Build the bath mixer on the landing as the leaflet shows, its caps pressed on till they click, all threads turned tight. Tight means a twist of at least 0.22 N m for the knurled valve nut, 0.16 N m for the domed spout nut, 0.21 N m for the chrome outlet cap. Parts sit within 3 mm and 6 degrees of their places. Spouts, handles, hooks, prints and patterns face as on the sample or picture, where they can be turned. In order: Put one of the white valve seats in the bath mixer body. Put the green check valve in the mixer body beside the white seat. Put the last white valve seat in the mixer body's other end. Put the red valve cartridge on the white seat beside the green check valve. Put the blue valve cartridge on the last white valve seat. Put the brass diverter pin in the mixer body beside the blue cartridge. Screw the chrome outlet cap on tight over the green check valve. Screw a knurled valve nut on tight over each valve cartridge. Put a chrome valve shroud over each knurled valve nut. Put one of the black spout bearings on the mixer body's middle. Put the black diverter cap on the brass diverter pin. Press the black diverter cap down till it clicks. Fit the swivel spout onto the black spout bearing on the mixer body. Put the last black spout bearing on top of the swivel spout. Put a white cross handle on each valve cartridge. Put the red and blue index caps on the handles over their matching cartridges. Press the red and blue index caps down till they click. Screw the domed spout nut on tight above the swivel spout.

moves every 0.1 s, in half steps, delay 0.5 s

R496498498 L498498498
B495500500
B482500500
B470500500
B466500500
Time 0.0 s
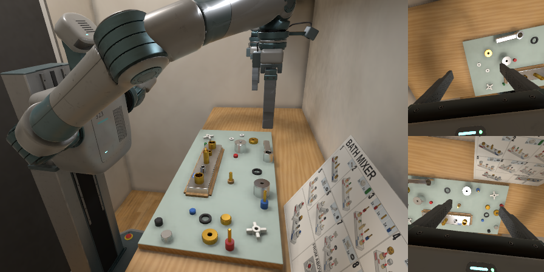C525 R540559406500600500475500403128e468507362 L556569533500600500475500403128e480502573

L486490501 B475500500
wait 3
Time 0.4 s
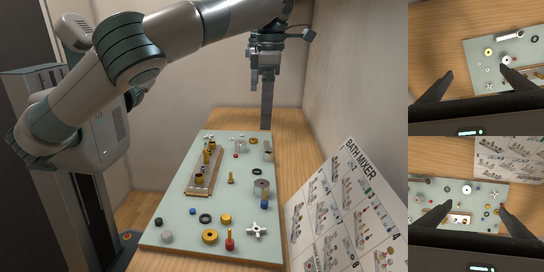C525 R539560406499600500475500403128e466507362 L555570533499600500475500403128e478502574

hold
hold
hold
hold
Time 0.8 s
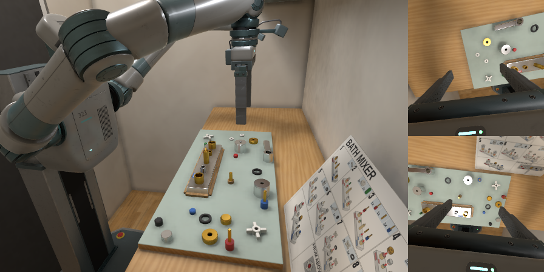C525 R526557409501600500475500403128e455507365 L542568537501600500475500403128e468502576

hold
hold
hold
hold
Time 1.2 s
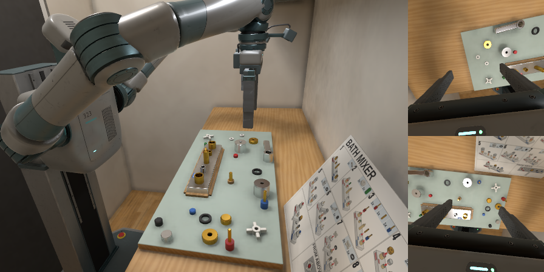C525 R528558409500600500475500403128e456507365 L544569536500600500475500403128e469502576

hold
hold
hold
hold
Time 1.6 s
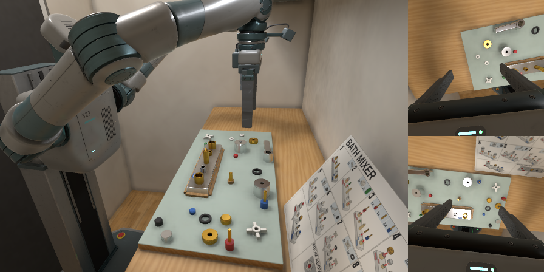C525 R528559409500600500475500403128e456507365 L544569536500600500475500403128e468502576

L498496500
L496494504498498498500
L497492508498496496500
L495492515496492496500
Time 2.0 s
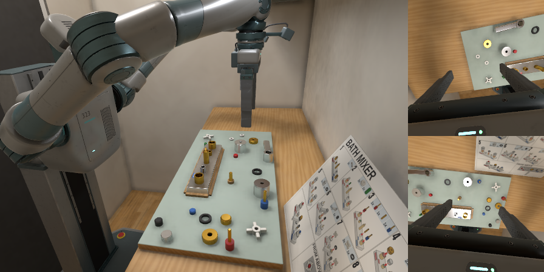C525 R528558409500600500475500403128e456507365 L544569536500600500475500403128e468502576

L496492519495490494500
L496490522493488495500
L497488528491486493500e478504526
L495486533489484491500e473506533
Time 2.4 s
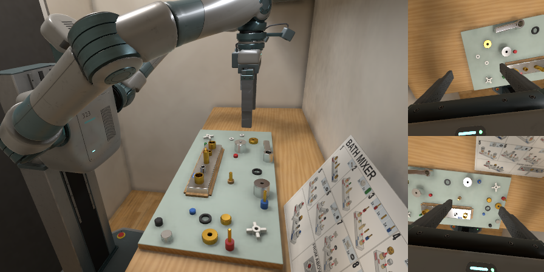C525 R528559409500600500475500403128e456507365 L544568536500600499476500403128e468502576

L496486537487482489500e468508537
L494486541485478489500e464514544
L494488543483476490500e461518548
L492488545481474488500e459522552
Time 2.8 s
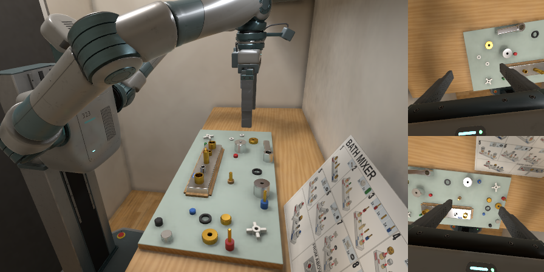C525 R528559409500600500475500403128e456507365 L544568540503600497481497402128e466503580

L492490545479474488500e455528555
L493492547477474486500e451534557
L493494547473472487500e452540559
L492496543471470487500e450548561
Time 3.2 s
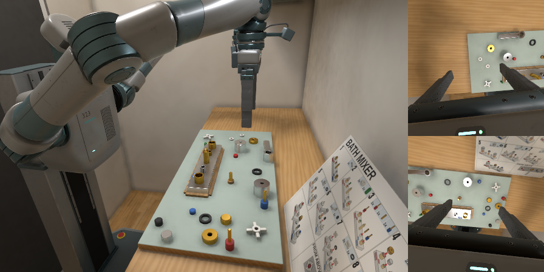C525 R528559409500600500475500403128e456507365 L544566545509599490490491401128e461504586

L494498539467470489500e450554561
L493502535465470489500e452562561
L495504531463470490500e454570559
L494508525461472490500e455578557
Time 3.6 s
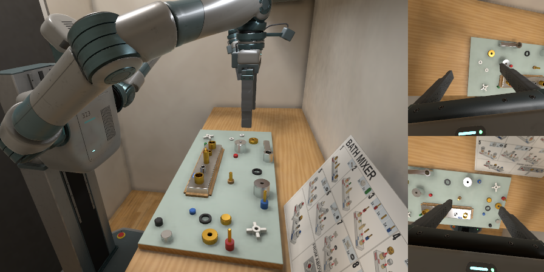C525 R528559409500600500475500403128e456507365 L543565553517597481503480402128e453507595

L494510523463474492500e459582552
L488516523467478495500e463586548
L482522526472484499500e470584541
L478528524476488500500e475584535
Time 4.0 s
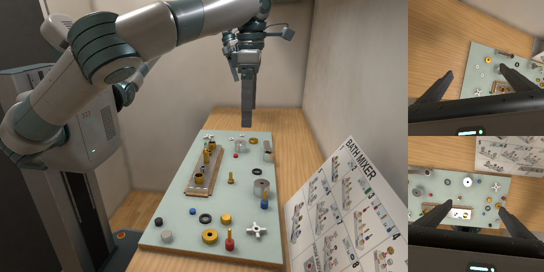C525 R528558409500600500475500403128e456507365 L542565559527591468517462409128e444515605

L476534518478492502500e479586530
L477538508480496504500e488584523
L480540498480498504500e498588518
L484540485478500504500e503592514
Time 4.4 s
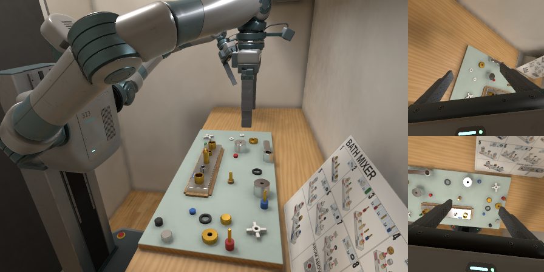C525 R528558409500600500475500403128e456507365 L542567563536582455526445421128e437528613

L489538473478502504500e511592509
L492538459478506504500e522590502
L495536446480508504500e534590495
L496534436482512504500e543592490
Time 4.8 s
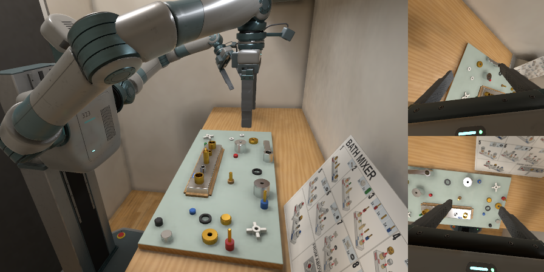C525 R528559409500600500475500403128e456507365 L539572566537576447530436429128e433542619

L495532434488516503500e549590483
L491530435492520503500e558580476
L491528435498524502500e567574469
L493526434502526502500e571564465
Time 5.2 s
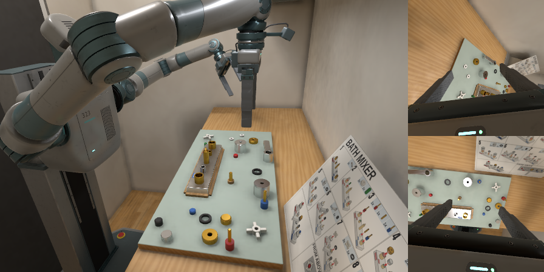C525 R528558409500600500475500403128e456507365 L538578562535570438531429437128e434556621

L498526436504526504500e573546463
L502524438506524503500e572536461
L506520437508522503500e568524461
L508516439510520503500e568510461
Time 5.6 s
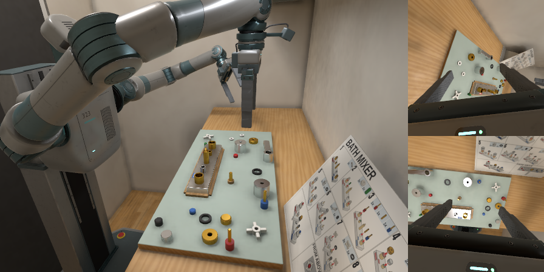C525 R528559409500600500475500403128e456507365 L538584553528567431527426439128e440568619

L510512439512520501500e566500461
L510508439514518501500e566496459
L510504441514518501500e568488457
L510500441516518500500e564482457
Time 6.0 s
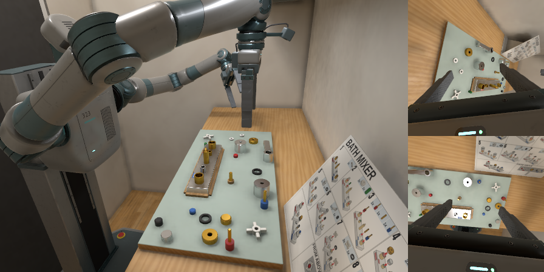C525 R528559409500600500475500403128e456507365 L538588543518569429520427434128e450576614

L510496443518518498500e560480458
L509492447520518498500e562470456
L507490449520518496500e556466458
L506488459522516498500e552462459
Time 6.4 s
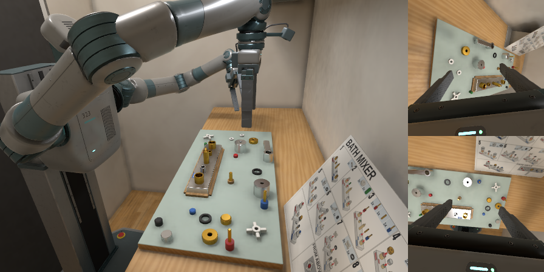C525 R528559409500600500475500403128e456507365 L540591534510573433514432428128e459577609

L501490470524514498500e545460463
L498494482528510499500e539452468
Re505506506 L495498494530508501500e529450473
L494496503530506501500e527448473
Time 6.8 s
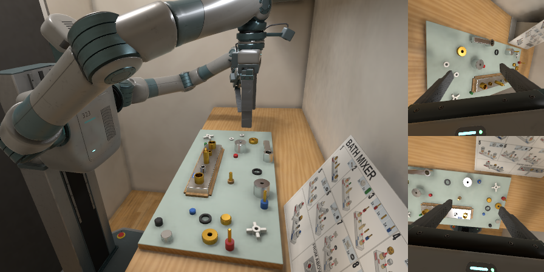C525 R528559409500600500475500403128e456507365 L541591527504578438507438422128e469574602

L495494509530504501500e524450476
L495492515530502501500e520452478
L496490517528502501500e518452478
L496490519528500499500e512452483
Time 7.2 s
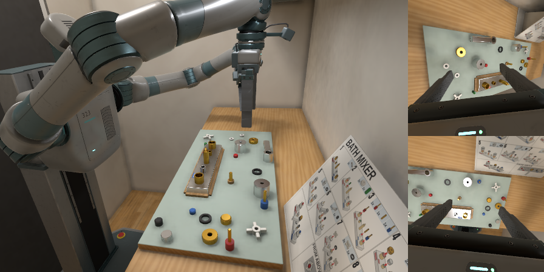C525 R528559409500600500475500403128e456507365 L542590521500586450500450414128e476567597

L498488520526500499500e510454483
L498484522526500499500e507454485
L496484524524500500500e508454483
L496482524524498498500e507460485
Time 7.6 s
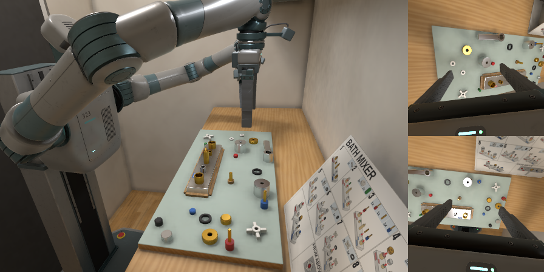C525 R528558409500600500475500403128e456507365 L542589523498593464498464407128e479559594

L496482524522498498500e507464485
L496482524520498498500e505466487
L496482522518498498500e505468487
L496484520516498498500e505470487
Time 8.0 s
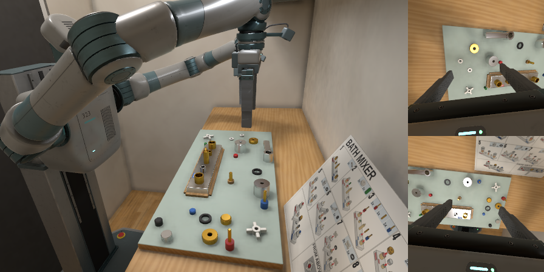C525 R528559409500600500475500403128e456507365 L542588526498597477498477403128e480552592

L496484519516498498500e505474487
L498486516512498499500e503478490
L497486514510498499500e505482489
L497490512508498499500e503484492
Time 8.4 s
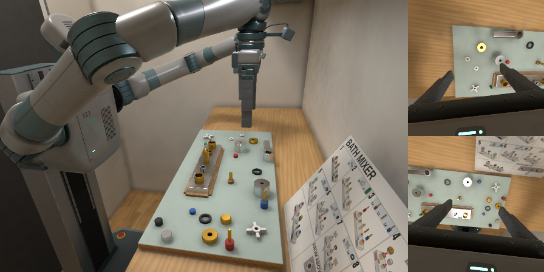C525 R528559409500600500475500403128e456507365 L542586530499599487499487401128e480546590

L497490508508498499500
L497494506
L496494502
hold
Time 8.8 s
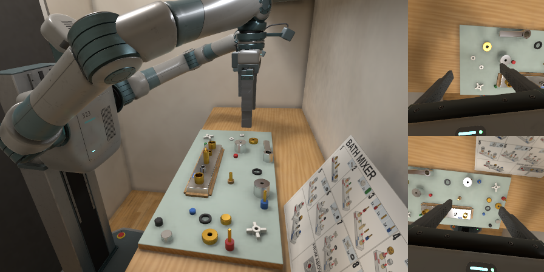C525 R528559409500600500475500403128e456507365 L542584533500600496500496400128e480542589

hold
hold
hold
hold
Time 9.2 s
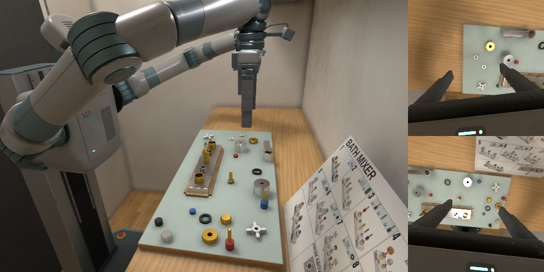C525 R528559409500600500475500403128e456507365 L542583535500600500501500400128e480540589

L496494496
hold
hold
L496496498
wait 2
R493504491500502500460 L496508498500500500460
R488512479500502500460 L496522498500500500460
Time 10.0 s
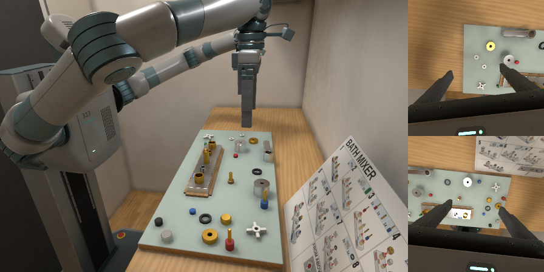C525 R528559409500600500475500403128e456507365 L541582535500600500501500400128e480539589

R480528458500506500460 L498550498500500500460
R472544437500508500460 L498574498500500500460
R463558415500510500460 L498602498500500500468
R456568402500512500470 L496620498e496546517
R451574394502514500500 L496630498
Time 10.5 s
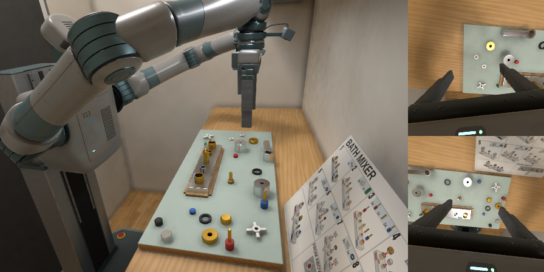C525 R528559409500600500475500403126e456507365 L541582535500600500501500400113e480539589

R449578391500514500500e450536400 L496632500
R449580391500514500500e448538405 L496622498
R451582392500512500500e447538413 L498606498
R454588398500512500500 L498580498
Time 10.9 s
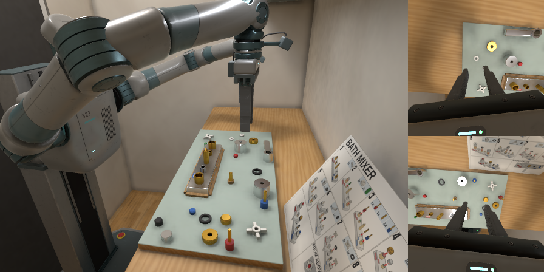C525 R525564401500600500472500404046e453509356 L541592535500600500501500400041e480544590

R459598408500514500500 L498554498
R466610425500516500500 L496530498
R475620446500516500500
R483616470500514500500e497554470 L498504500
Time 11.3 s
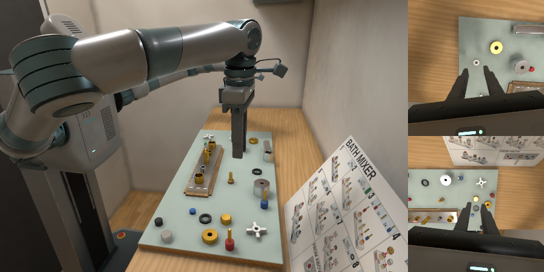C525 R518576385500600500465500406026e445514340 L541612535500600500501500400041e479551593

R488606485500512500500
R493582495
R496558498
R498532498500502500500
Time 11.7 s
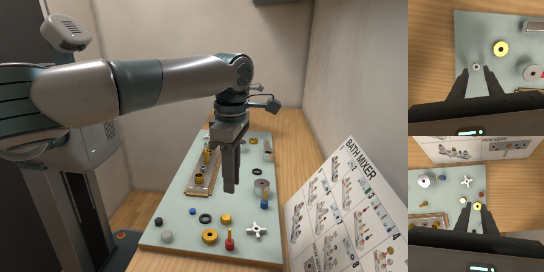C525 R512591370500600500458500409026e437521328 L541623535500600500501500400041e479555593

hold
hold
R498500500
hold
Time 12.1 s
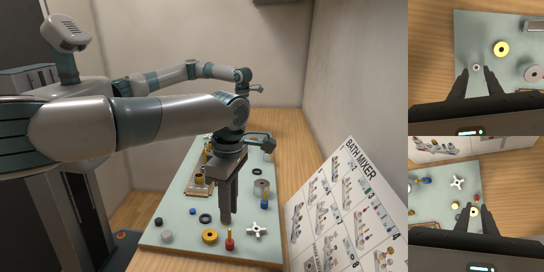C525 R510608367500600500452500412026e437529323 L541624535500600500501500400041e479556593

hold
hold
hold
R496498498
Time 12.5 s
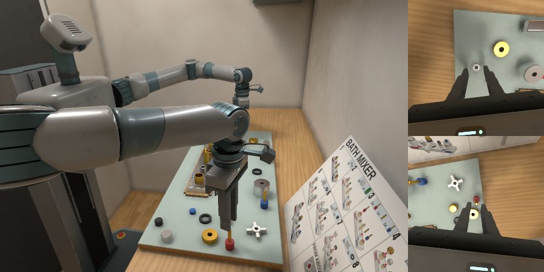C525 R510612366500600500451500413026e437531323 L541624535500600500501500400041e479556593

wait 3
L498506498
L500516498
L500530498
L500536498
L500534498
L498526498
L498516498
hold
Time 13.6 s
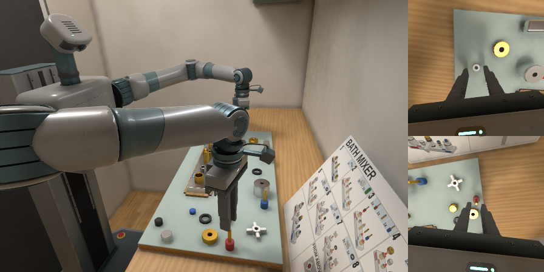C525 R510612366500600500451500413026e437531323 L541625535500600500501500400041e479556593

hold
hold
L498498500500500500477
hold
